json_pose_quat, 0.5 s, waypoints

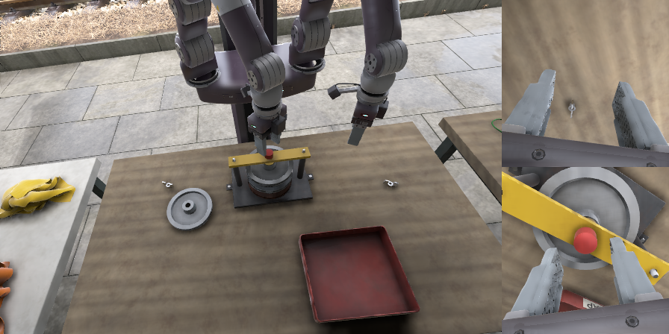R 409 4 202, 0 0 -100, -65 76 0, 48. L 396 257 193, -1 0 -100, -87 49 0, 58. Base. Camera 855 -45 716, -59 -1 -81, 9 99 -8
{"right": {"position": [0.409, 0.004, 0.202], "rotation": [0.002, -0.347, 0.938, 0.000], "gripper": 0.048}, "left": {"position": [0.396, 0.257, 0.193], "rotation": [0.003, 0.506, -0.863, -0.001], "gripper": 0.058}, "base": [0.000, 0.000, 0.000]}

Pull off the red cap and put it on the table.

{"right": {"position": [0.408, 0.005, 0.166]}, "left": {"position": [0.397, 0.258, 0.193], "rotation": [0.002, 0.507, -0.862, -0.001]}}
